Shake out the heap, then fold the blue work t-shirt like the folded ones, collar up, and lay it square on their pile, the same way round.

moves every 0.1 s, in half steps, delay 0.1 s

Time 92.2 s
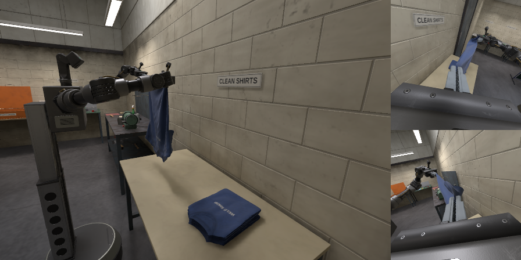C514 R448493551484500599599500516003e399508445 L395484645573526437435500424004e292503694

hold
hold
hold
hold
hold
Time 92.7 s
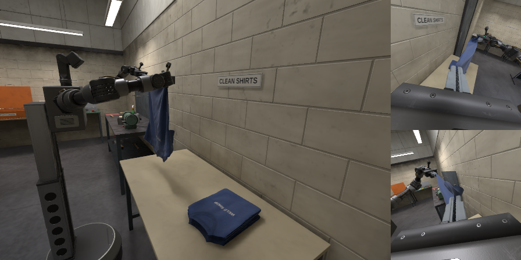C514 R448493551484500599599500516003e399508445 L395484645573526437435500424004e292503694

hold
hold
hold
hold
hold
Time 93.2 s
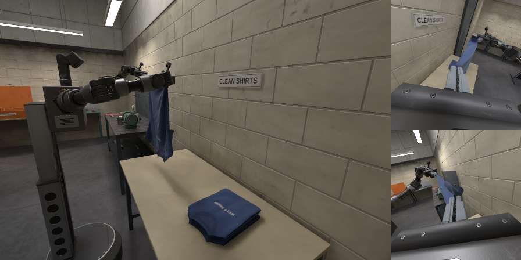C514 R448493551484500599599500516003e399508445 L395484645573526437435500424004e292503694

hold
hold
hold
hold
hold
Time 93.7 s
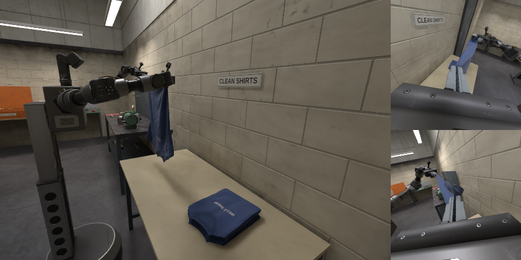C514 R448493551484500599599500516003e399508445 L395484645573526437435500424004e292503694

hold
hold
hold
hold
hold
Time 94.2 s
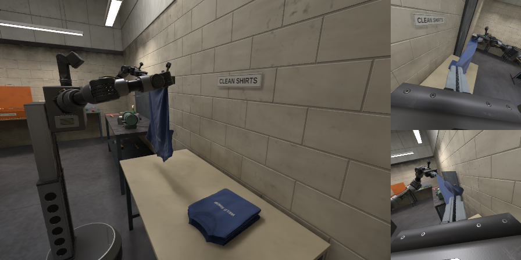C514 R448493551484500599599500516003e399508445 L395484645573526437435500424004e292503694

hold
hold
hold
hold
hold
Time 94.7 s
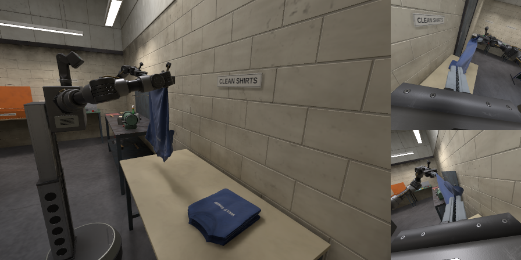C514 R448493551484500599599500516003e399508445 L395484645573526437435500424004e292503694

hold
hold
hold
hold
hold
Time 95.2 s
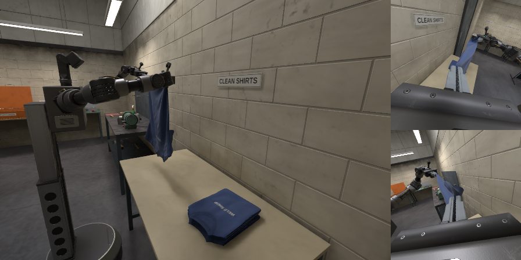C514 R448493551484500599599500516003e399508445 L395484645573526437435500424004e292503694

hold
hold
hold
hold
hold
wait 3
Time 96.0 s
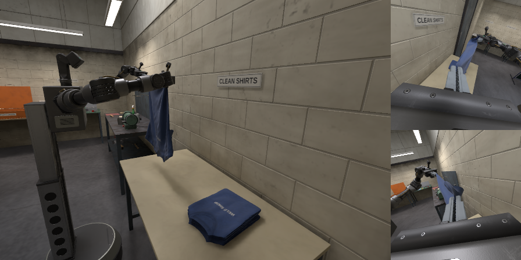C514 R448493551484500599599500516003e399508445 L395484645573526437435500424004e292503694

hold
hold
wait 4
B505500500
B515500500
B529500500
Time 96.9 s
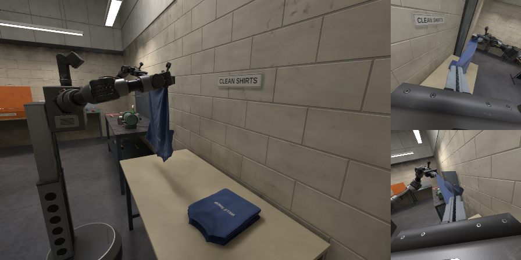C514 R448493551484499599599500516003e401508447 L395484645573526437435500424004e294503695

B542500500
B552500500
B557500500
B559500500
B556500500
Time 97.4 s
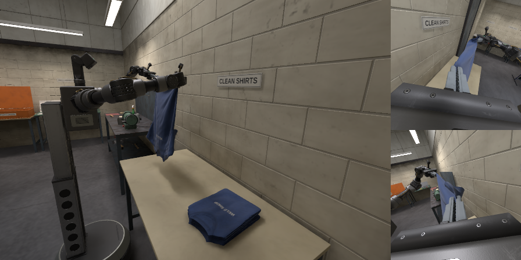C514 R471494564484500599599500516003e424508460 L418485658573526437435500424004e317503708

B551500500
L490494494 B541500500
B529500500
B515500500
hold
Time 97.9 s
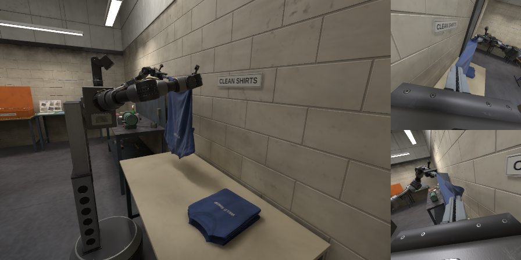C514 R490494575484500599599500516003e441508469 L437485669573526437435500424004e333503717

hold
hold
hold
hold
hold
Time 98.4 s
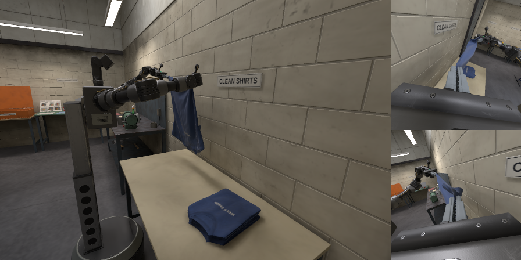C514 R488493573484500599599500516003e441508469 L435484668573526437435500424004e333503717

hold
hold
hold
hold
hold
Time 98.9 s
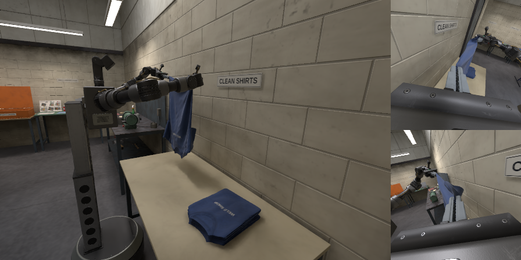C514 R489493574484500599599500516003e441508469 L436484668573526437435500424004e333503717

hold
hold
hold
hold
hold
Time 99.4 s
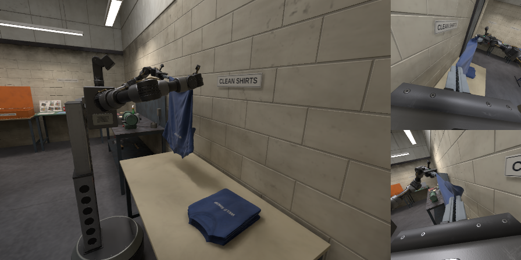C514 R490493574484500599599500516003e441508469 L436485669573526437435500424004e333503717

hold
hold
hold
hold
hold
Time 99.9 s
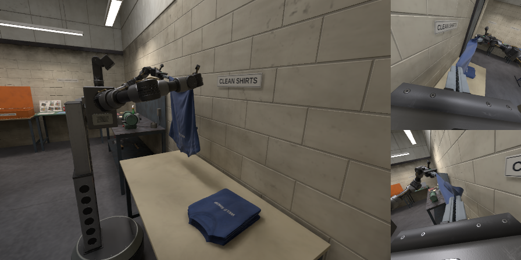C514 R489493574484500599599500516003e441508469 L436485669573526437435500424004e333503717

hold
hold
R513536516500504500500 L511530517499494498500
R530570529500510500500 L527562533498490496500
R546588546500514500500 L543580549498486496500
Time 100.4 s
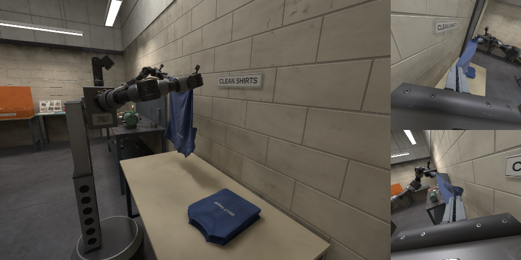C514 R490497575485500599599500515003e442510470 L437488670575525439437500423004e333507718

R557580553500514500500 L554572557498486496500
R565568560500514500500 L561558562498486496500
R569554560500516500500 L566546566497486495500
R576538563500520500500 L572532568497482495500
R581526565499522498500 L577522570496478493500
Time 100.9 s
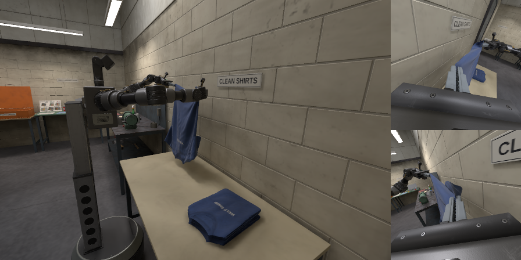C514 R505514589497500600600500503003e450516484 L452503684582522447445501416004e338515718

R585518567499522498500 L581514572496478493500
R588514568500522500500 L583512573497480495500
R588512568500520500500 L583508573497480495500
R587508567500518500500 L584504570497482495500
R581502560500516500500 L579502566497484495500
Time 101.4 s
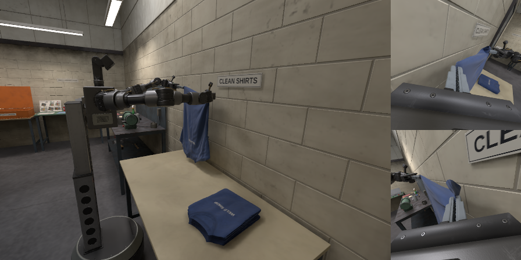C514 R526519605513500599599500487003e456520509 L472507702590517460460500408004e352514709

R574498555500516500500 L573498558498486496500
R557498542500514500500 L555496545498488496500e571470429
R530496522 L527492524e537482459
Le509496491
hold
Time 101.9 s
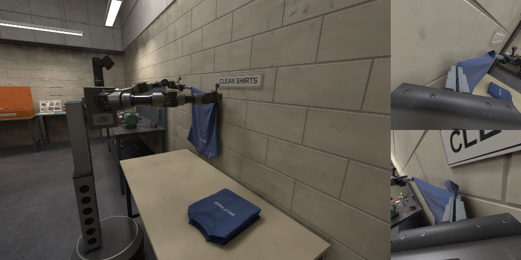C514 R540520616522500598598500478003e456523531 L485507712593514467467500406004e366508696

hold
L500498500500498500500
L503500501
hold
R501500497
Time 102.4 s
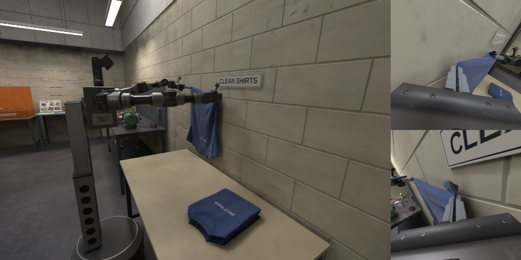C514 R540519616522500598598500478003e456522531 L485507712594514468468500405004e365508697

hold
hold
hold
hold
hold
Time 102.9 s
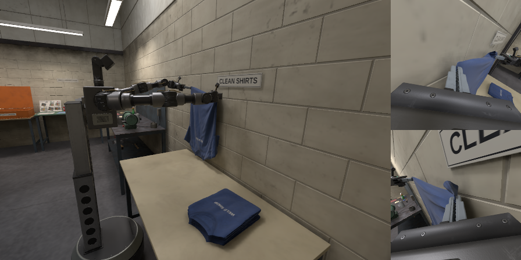C514 R539519615522500598598500478003e456522531 L485507712594514468468500405004e365508697

R500498500
R494512497 L495514498
R483544489 L482546492
R468578479499498498500 L466578484502502499500
R454588475496494493500 L453586476506506499500
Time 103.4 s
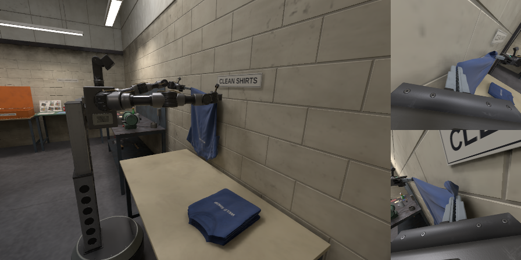C514 R538525614522500598598500478003e457525522 L483512711594514468468500405004e359516704

R444584469492490490500 L442582468511510499500
R436576462492488489500 L431574462513512499500
R431570458492488489500 L425572459514514501500
R427568458492488489500 L424566457512514500500
R429568457490488490500 L424568457510514501500
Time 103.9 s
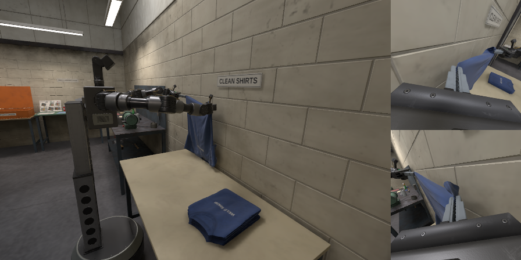C514 R524544607515505599599491486003e456529503 L469532703591518462460509409004e341529717

R430568459491488491500 L427570458510512501500
R430570461490488490500 L428572460512514500500
R430572461490484485500 L428572460516516500500
R430574461487482484500 L428574460519520501500
R430576461487482484500 L430578459519520501500
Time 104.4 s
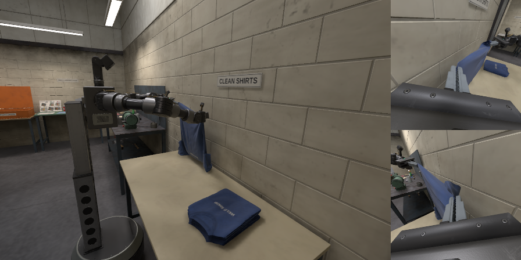C514 R507561597505512599598481497003e452531489 L451548693586523455451518415004e326537722

R433578461487482484500 L430578459517520502500
R434578463487482484500 L430578461516518500500
R434578463488484486500 L431578462516518500500
R433578461488484486500 L431580462514516501500
R435578460488484486500 L431578462514516501500
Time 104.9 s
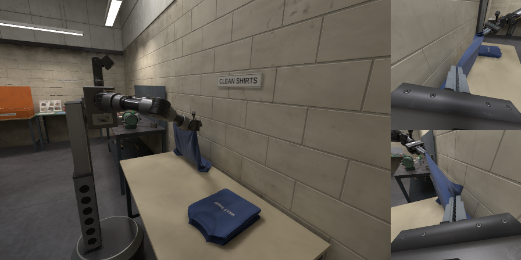C514 R491580588494522597595470512003e449532482 L435567684579530446438529427004e315543724

R436578462488484486500e488512474 L431578462514516501500
R436578462489486488500e488512474 L431578462514516501500
R436576462489486488500e487518475 L434578463514516501500
R438576461487486489500e487514475 L432578464515516503500
R437576464487486489500 L431578462515516503500
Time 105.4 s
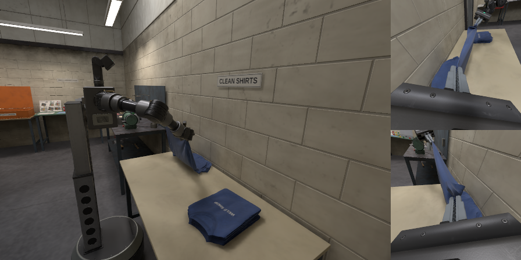C514 R475598579486532594589462527003e446536476 L419587675571538441430537439004e306547724

R437576464488486491500 L431576462512514505500
R439576463487488493500e488520482 L431578462508512507500
R439576463489492497500 L434576463506508506500
R439576463488492500500 L434576463506508506500
R436576462488492500500 L434576463505508509500
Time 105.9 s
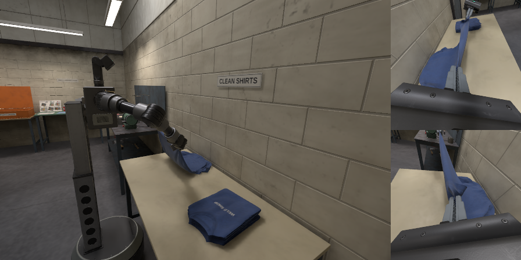C514 R460617571479542588584461538003e444542472 L402606666563546438423538449004e299552724

R439576463488492500500 L432576464505508509500
R437576464488494500500 L432578464505506509500
R440574465490494499500e487534493 L434576463507506508500
R438574466487492498500 L433576461507508508500
R439572463487492498500 L433574461505508509500
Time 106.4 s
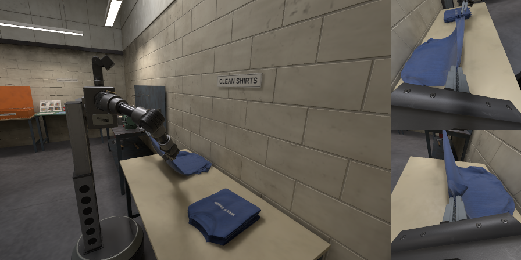C514 R445636562474549583581464546003e441548471 L386624657556553437417535456004e295558722

R439570463486490499500 L431576462506508511500
R439568463487492501500 L431574462506508511500
R440566465488492500500 L429572462508510510500
R440564465487492498500 L429570462507510508500
R440562465487490498500 L428570460505508509500e496526489
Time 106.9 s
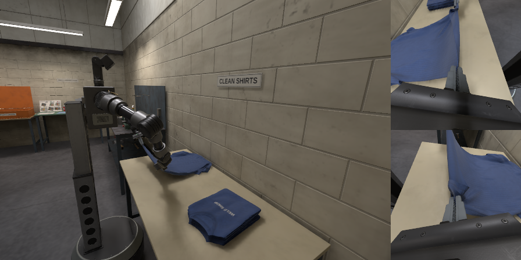C514 R430653554469558576577469555003e440555472 L370642647547560436412530464004e292565718

R440560465486490499500e490530503 L428570460506508511500e498528488
R440558465486490499500 L428570460506510511500
R442554466484490500500 L428570460508510511500e506530485
R440552465486490499500 L428572460508510511500e535518492
R442550466487492498500 L430572461506508511500e562514493
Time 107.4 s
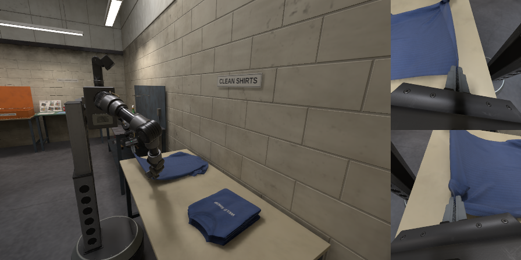C514 R415667545464566566572475565003e438562474 L352660637537567436407525472004e294572715

R442546466490494499500 L432572464504506507500e571520488
R445542466488494500500 L433576466506506506500e564532479
R451534470491494500500 L441566471506506506500e546536475
R470518482493496499500 L464540483
R489506492497498499500 L485514494
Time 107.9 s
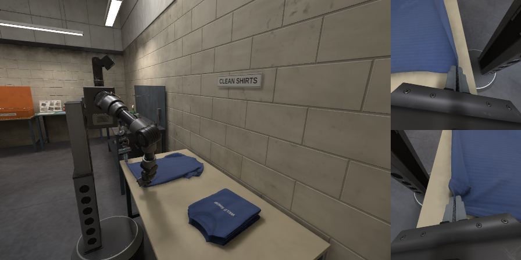C514 R402677538461571558568480570003e436567475 L337677629530571437405520478004e306578711

hold
hold
hold
hold
hold
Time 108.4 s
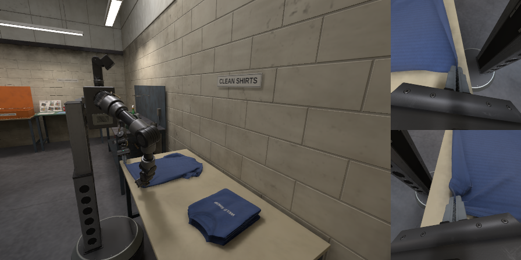C514 R402677538461572558568480570003e436567475 L336677628529572437405520478004e306578711

R500502500498500501527
hold
hold
hold
hold
hold
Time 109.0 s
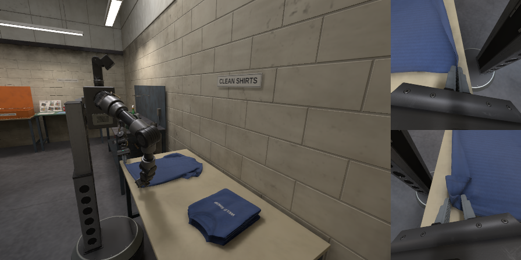C514 R402678537461572557568481570030e436567475 L336677628529572437404520478004e306578711

hold
hold
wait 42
R500496496500500500509e505496504
R507486480e507484496
R513476465500500500512e508468486
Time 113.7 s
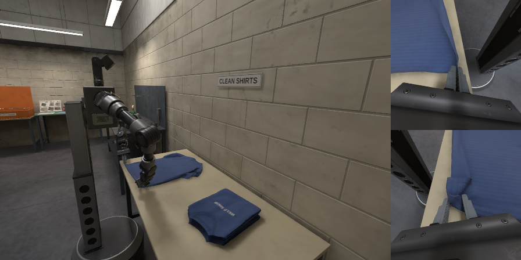C514 R402677537461572557568481571039e437566475 L336677628529572437404520478004e306578711

R513472470493506504500e503466476
R507470487486514508507e498468471
R505466504482520510500e493474470
R506462511480520509506e493474470
R508456518480520509500e493476474
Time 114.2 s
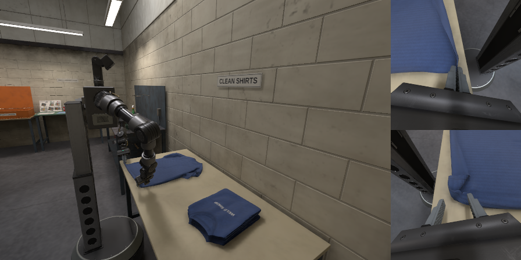C514 R404670533463575555575490565059e436558468 L336677628529572437404520478004e306578711

R508454518482520510500e495476478
R505468513489514506500e498482488
R501486506e500492496
R501498502498500501500
hold
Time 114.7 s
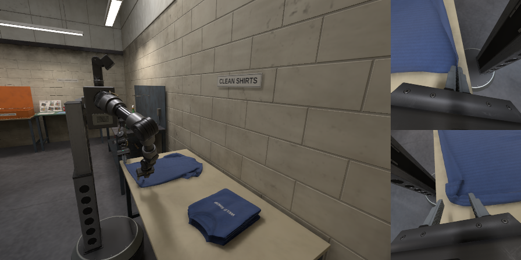C514 R405662536465579551582500557060e435555466 L336677628529572437404520478004e306578711

hold
hold
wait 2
R496500502
hold
hold
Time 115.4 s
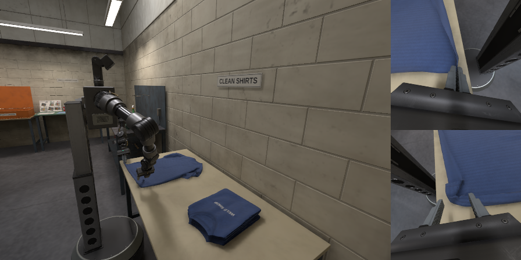C514 R405662536465579550582501557060e436555466 L336677628529572437404520478004e306578711

hold
R496498502487530509500
R496496505476558518500
R492496507467576523500
R493496508467578523500
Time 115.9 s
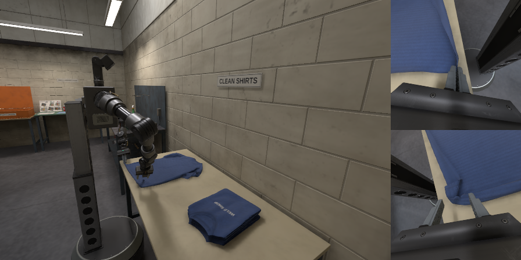C514 R405662537472583549595515528060e434556464 L336677628529572437404520478004e306578711

R493498508467578523500
R495500507467578523500
R492500507468578525500
R490500508468578525500e516512530
R489502506465578524500
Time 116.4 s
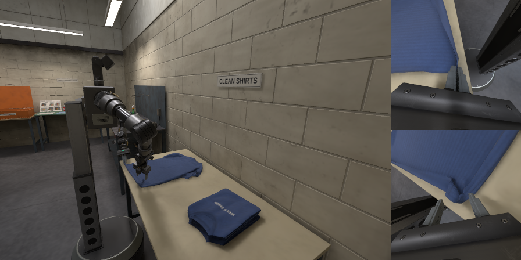C514 R403662539484591539585532459060e434559466 L336677628529572437404520478004e306578711

R488502507465578524500
R490500508469578522500
R489500508471580518500
R489502508477582513500
R487504509482586508497e511524542
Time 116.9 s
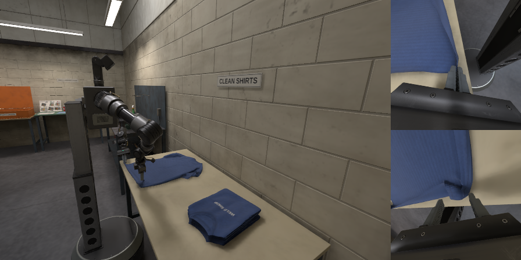C514 R400662541489596524534526410060e439563477 L336677629529572437404520478004e306578711

R489506508482586505500
R490506510482586505500
R490508510482586505500
R488510511482588505500
R488510511482588505500
